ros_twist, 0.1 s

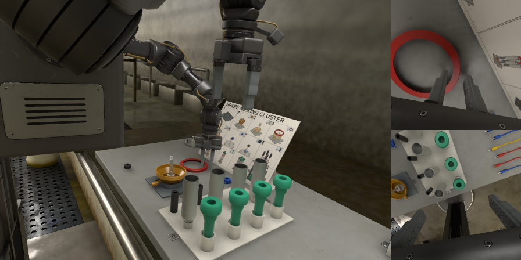R 373 -102 380, 0 0 -100, 0 -100 0, 110. L 575 311 20, 0 0 -100, 80 -60 0, 28. Base. Camera 63 -543 460, 44 85 -29, 89 -44 7

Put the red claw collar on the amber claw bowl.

right_twist: {linear: {x: 0.000, y: 0.000, z: 0.000}, angular: {x: 0.00, y: 0.00, z: 0.00}}
right_gripper: {position: 0.110}
left_twist: {linear: {x: 0.002, y: 0.000, z: -0.016}, angular: {x: 0.00, y: 0.00, z: 0.00}}
left_gripper: {position: 0.028}
cmd_vel: {linear: {x: 0.000, y: 0.000}, angular: {z: 0.00}}
